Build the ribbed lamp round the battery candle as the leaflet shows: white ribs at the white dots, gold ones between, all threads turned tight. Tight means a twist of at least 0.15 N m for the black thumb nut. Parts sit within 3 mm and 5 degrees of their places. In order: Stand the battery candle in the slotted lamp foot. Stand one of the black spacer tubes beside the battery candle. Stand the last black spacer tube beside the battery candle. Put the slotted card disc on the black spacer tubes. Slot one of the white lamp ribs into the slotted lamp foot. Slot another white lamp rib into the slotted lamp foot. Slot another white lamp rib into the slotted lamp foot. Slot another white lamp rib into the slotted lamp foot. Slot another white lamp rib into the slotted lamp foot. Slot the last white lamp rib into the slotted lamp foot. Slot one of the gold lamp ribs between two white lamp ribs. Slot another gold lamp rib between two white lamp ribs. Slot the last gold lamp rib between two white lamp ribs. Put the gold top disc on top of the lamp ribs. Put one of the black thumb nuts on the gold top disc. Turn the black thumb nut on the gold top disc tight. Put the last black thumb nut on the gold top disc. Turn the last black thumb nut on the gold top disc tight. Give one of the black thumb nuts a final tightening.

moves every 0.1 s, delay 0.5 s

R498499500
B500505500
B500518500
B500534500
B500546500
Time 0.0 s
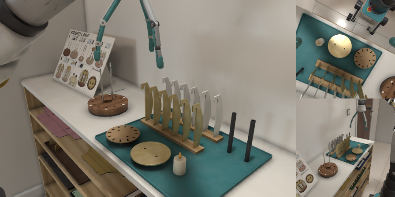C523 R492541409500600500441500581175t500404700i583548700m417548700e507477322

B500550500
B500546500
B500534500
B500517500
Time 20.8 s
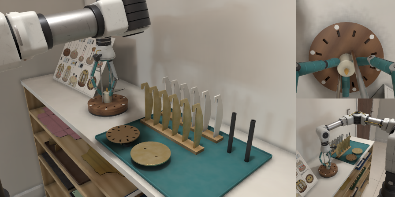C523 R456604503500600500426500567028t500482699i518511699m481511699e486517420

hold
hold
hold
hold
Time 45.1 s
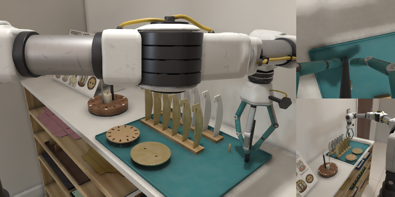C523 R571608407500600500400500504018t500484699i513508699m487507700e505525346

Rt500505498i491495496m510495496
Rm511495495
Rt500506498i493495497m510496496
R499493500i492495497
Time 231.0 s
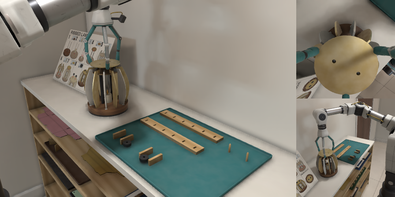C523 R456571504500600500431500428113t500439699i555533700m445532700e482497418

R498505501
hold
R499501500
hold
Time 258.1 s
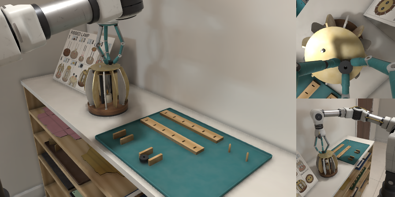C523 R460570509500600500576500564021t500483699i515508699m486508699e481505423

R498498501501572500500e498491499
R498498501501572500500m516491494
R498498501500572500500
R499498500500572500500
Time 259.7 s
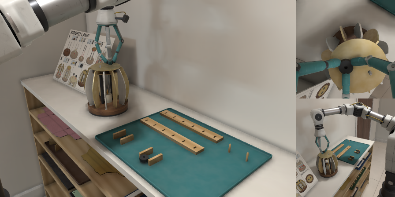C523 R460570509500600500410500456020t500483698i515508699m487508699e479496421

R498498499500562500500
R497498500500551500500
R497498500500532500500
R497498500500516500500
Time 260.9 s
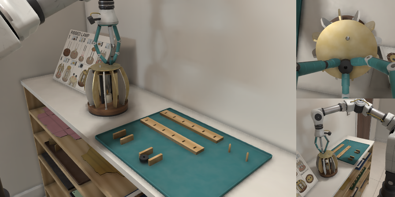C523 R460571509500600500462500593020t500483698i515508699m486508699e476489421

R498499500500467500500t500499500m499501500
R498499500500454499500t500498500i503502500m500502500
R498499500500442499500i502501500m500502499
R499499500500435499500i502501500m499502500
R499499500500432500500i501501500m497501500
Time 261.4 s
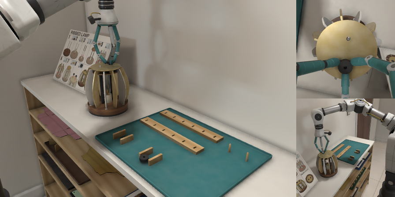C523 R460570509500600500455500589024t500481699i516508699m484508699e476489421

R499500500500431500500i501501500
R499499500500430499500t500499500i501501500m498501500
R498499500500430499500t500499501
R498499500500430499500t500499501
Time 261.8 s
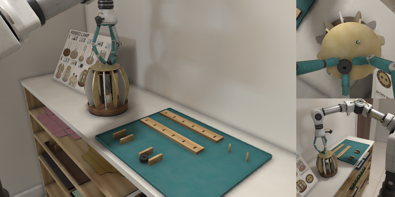C523 R459570509500600500415500552029t500478699i519510699m483510699e477492421

R498499500500430499500i500501500
R499500500500430499500
R499499500500430499500
R498499500500430500500
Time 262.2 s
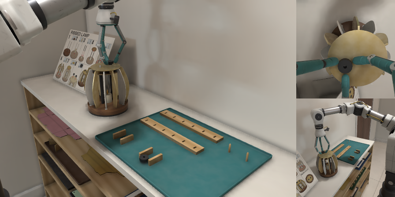C523 R459570509500600500404500473032t500478699i520511699m480511699e479496421

R498499500499430500500e501507501
R498499500500430500500
R498499500500429499500
R498499500500429499500
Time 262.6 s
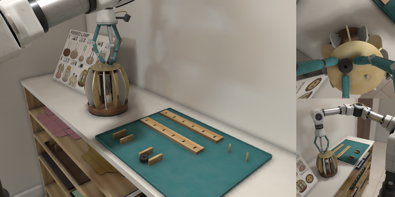C523 R459570509500600500454501411033t500477700i520512699m480512699e480499421

R499499500500430499500
R499500500500430500500
R499499500500430500500
R499499500500430500500
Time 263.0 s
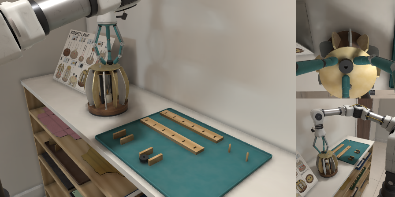C523 R459570509500600500535500406033t500477700i520512699m480512699e481502422

R498499500500430499500
R498499500500430499500
R498499500500430499500
R499499501500430500500
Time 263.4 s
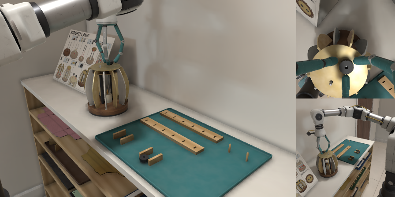C523 R459570509500600500593500462033t500477700i520512699m480512699e481504422

R499499500499432500500
R498500500499441499500
R498499500500454499500
R498499500500471500500
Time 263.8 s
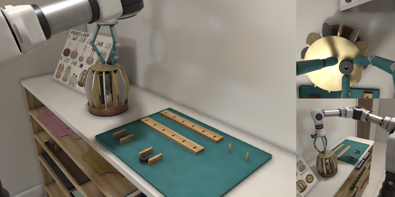C523 R459570509500600500590500543033t500477700i520512699m480512699e482506422

R499499500500486500500
hold
hold
hold
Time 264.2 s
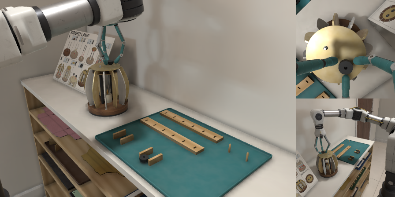C523 R459570509500600500536500593033t500477700i520512699m480512699e482508423

R498499500500502500500t500503500i498499500m502499500
R498499501500504500500t500505500i497498500m504498500
R498499501500507500500t500505500i497498500
R499499500500511500500t500505500i497498500m504497500
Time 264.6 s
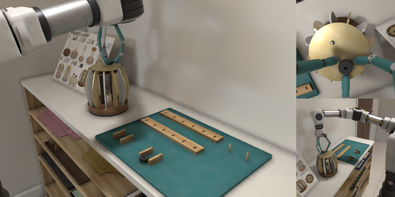C523 R459570509500600500519500598033t500477700i520512699m480512699e482508423

R499499500500521500500t500501500i497498500m500499500e499496500
R499499500500533500500t500502499i499500500m501499499
R498499501500548500500t500507497i494496498m508495497
R498500501500560500500t500512496i489494496m512493496
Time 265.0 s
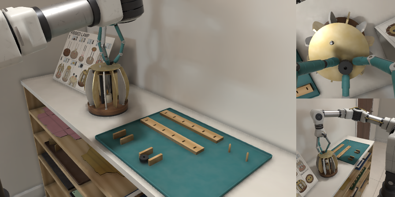C523 R459570509500600500522500597026t500481700i517510699m483510699e482508423

R498500500500567500500t500509498i491496497m510494497
R498499500500570500500t500509497i489496496m510492496
R499499500500572500500t500510497i487496496m512491496
R499499500500572500500t500511497i485494495m513489495
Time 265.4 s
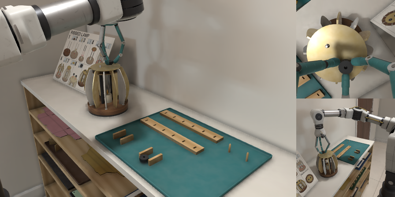C523 R459570509500600500554500584023t500483699i516508699m484510699e482506423

R499499500500572500500t500512496i484493494m515488494
R499499500500572500500e498492499
R498499500500572500500i483494494
R498499500500572500500
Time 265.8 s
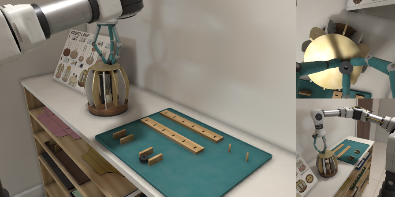C523 R459570509500600500598500519021t500484699i515508699m486510699e481505422

R498499500500572500500
R498499499500572500500
R498499499500572500500
R497499499500572500500
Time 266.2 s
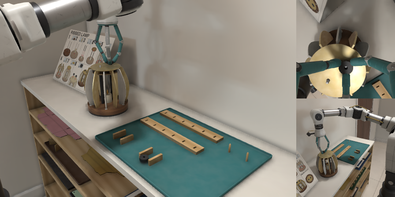C523 R459570509500600500579500439020t500484699i515508698m486509699e481503422

R497499500500572500500
R497499500500572500500
R497499500500572500500i483495494m514488494
R497499500500572500500e496491500
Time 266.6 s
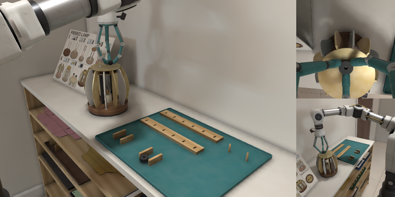C523 R460570509500600500506500400020t500484699i515508698m486509699e480500422

R497499500500572500500
R497499500500572500500
R497499501500572500500
R497499501500572500500
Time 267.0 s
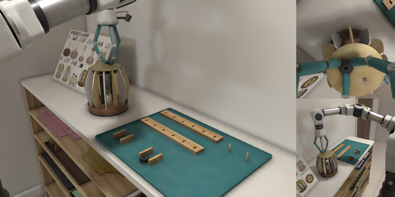C523 R460570509500600500429500430020t500484699i515508698m486509699e480498421

R497499501501573500500
R498499501501571500500
R498499501501562500500i484496495m516489494
R498499501500550501500e495492502
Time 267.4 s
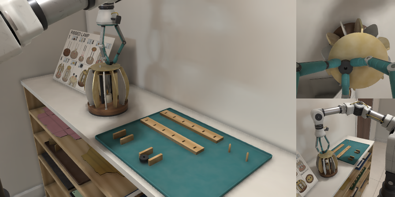C523 R460571508500600500400500507020t500484699i514508698m485508699e478494421

R498499501500532501500t500510497i487497496m513490495
Rt500512496i485496495m515489493
Rt500513496m516489493
Rm517489493
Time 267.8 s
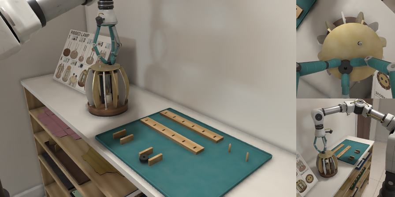C523 R460571508501600500437500578020t500484699i514508698m485508699e477491421

Ri485495495
hold
R498499501500499499500t500506498i492497498m509495497
R498499501500497499500t500501500i500501500m500500501
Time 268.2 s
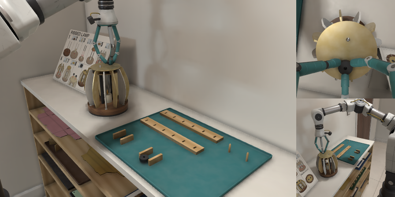C523 R459571508500600500461500592020t500484699i513508698m484508699e476489421

R498499501500492499500t500499500i501501500m499500500
R499499501500485500500t500499500i501501500m499501500
R499500501500474500500t500499499i502501499m499501499
R499500501500460500500t500498500i502501500m498502500
R499499501500447500500t500498500i502501500
R499499501500436499500m499501500
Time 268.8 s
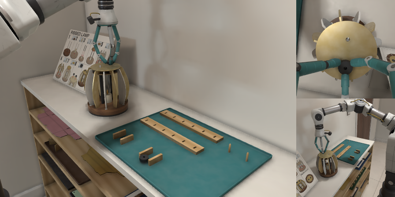C523 R459570508500600500460500592022t500482699i514509699m483508699e476489421

R499499501500430499500i502501500
R499499500499427499500t500499500i502501501m499501500
R499499500499427499500t500499500i502501501
R499499500499426500500t500499500i502501501
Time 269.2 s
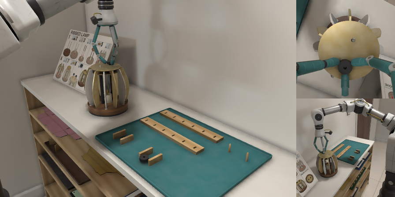C523 R459571509500600500425500566028t500479699i516510698m481510699e477491421

R499499500500426500500t500499500
R498499500500426500500
R498500500500426499500m500501500
R498499500500426499500
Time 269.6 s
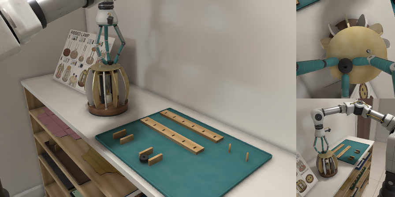C523 R460570509500600500400500500031t500478699i518511699m480510699e478495422

R498499500500426499500
R499499500500426500500
R499499500500426500500
R499499500500426499500e501506502
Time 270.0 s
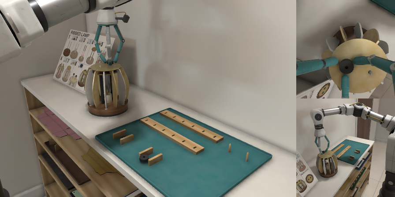C523 R460571509500600500436500423033t500477699i520512699m480511699e480499422

R498500500500426499500
R498499500499426499500
R498499500499426500500
R498499500499426500500
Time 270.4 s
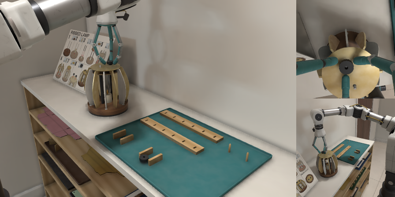C523 R460570509500600500518500402033t500477699i520512699m480512699e481502422

R498500500500426500500
R498499500500426500500
R499499500500426500500
R499499500500426499500
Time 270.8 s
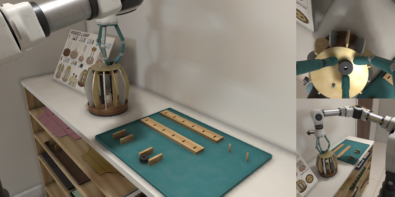C523 R460571509501600500587500451033t500477699i520512699m480512699e481504422

R499499500500433499500
R498499500500445499500
R498499500499462500500
R498499500499479500500
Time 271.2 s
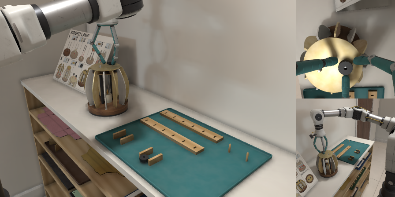C523 R459571509500600500594500535033t500477699i520512699m480512699e482506423

hold
hold
hold
hold
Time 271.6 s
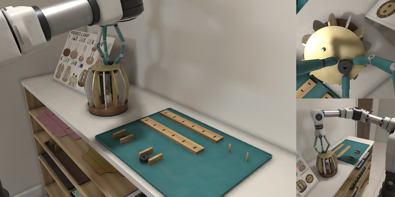C523 R460571509500600501545499589033t500477699i520512699m480512699e482508423

R499499501500502500500t500504500i496497500m503498500
R499499500500504500500
R499499500500507500500t500504500i496497500m503498500
R499499500500511500500t500504500i497498500m503498500
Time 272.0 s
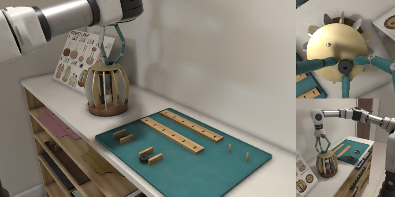C523 R460571509500600500534500594033t500477699i520512699m480512699e482508423

R498499500500521500500t500499500m503498500
R498500500501532500500t500502500i496498499e500496499
R498500500501547500500t500506498i490496497m507496498
R499499500500560500500t500508498i490496497m508495497
R499499500500568500500t500508497i488495496m510493496
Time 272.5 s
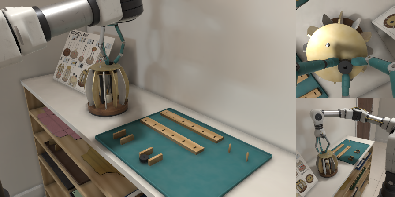C523 R460571509500600500539500592025t500481699i516509700m483510699e482508423

R499499500500571500500t500509497i486493494m511491495
R498499500500572500500t500510497i484492494m513490495
R498499500500572500500t500512496i482492493m515489494
R498499500500572500500t500514495i480491492m517488492
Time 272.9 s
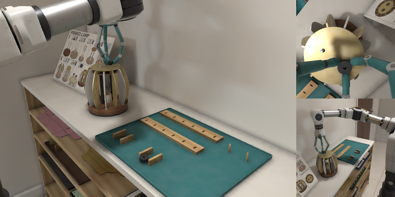C523 R460571509500600500573500569022t500482699i515507699m485510699e482506422

R498499500500572500500i479490492m518487492
R498499500501572500500
R498499500501572500500e498492500
R497499500501572500500
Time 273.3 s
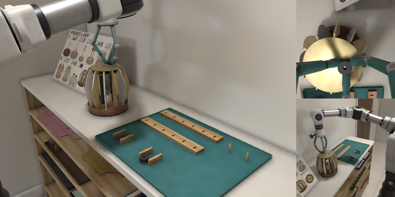C523 R460571509500600500600500493020t500483699i514507699m486510699e481505422

R497499500500570500500
R497499501500562500500
R498499501500552500500i478492491
R497499501500545500500
